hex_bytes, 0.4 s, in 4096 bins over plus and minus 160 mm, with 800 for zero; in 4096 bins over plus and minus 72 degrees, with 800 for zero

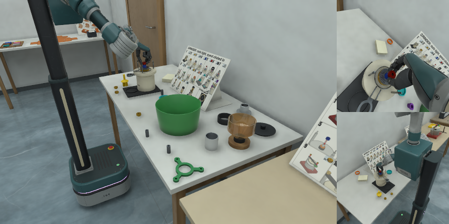R -172 401 1411, 0 100 -2, 87 1 49, 17, tips 14 30 124, 24 61 126, 6 63 125, -11 43 56, -22 41 51. Base. Camera 1333, -2 48 88, 100 4 0

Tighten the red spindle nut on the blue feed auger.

8007F980B8038076E4C6B7D871284480888E8267FF87E827800800800800800800800800800
